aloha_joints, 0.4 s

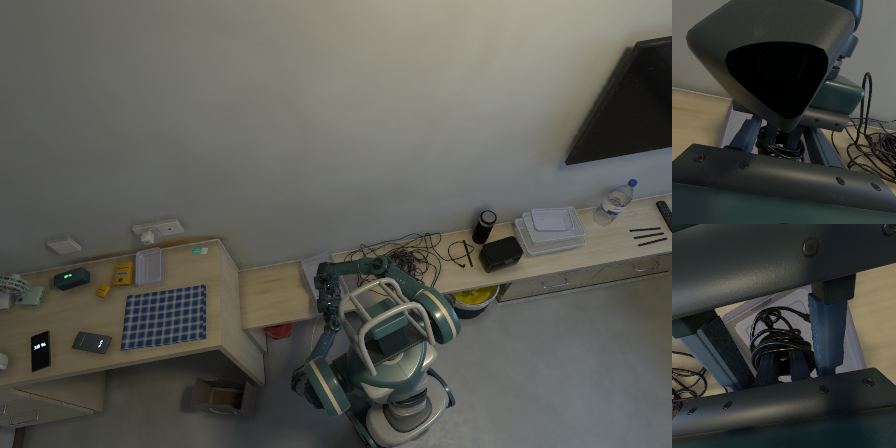R joints 67 -2 -116 41 93 -57 -108, 516 -26 50, 0 0 -100, 41 91 0, 15. L joints 20 11 -65 67 -88 -32 120, 515 -25 100, 90 -40 -14, -41 -91 0, 57. Torso joints 251. Base. Camera -240 236 1998, 46 -21 -86, -52 -85 -7
[0.342, 0.200, -1.140, 1.178, -1.531, -0.559, 2.102, 0.52, 1.178, -0.039, -2.021, 0.718, 1.622, -1.001, -1.887, 0.13, 0.251, 0.000, 0.000, 0.000]

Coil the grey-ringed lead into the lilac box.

[0.362, 0.181, -1.143, 1.140, -1.538, -0.552, 2.122, 0.52, 1.178, -0.039, -2.020, 0.718, 1.622, -1.001, -1.890, 0.17, 0.251, 0.000, 0.000, 0.000]
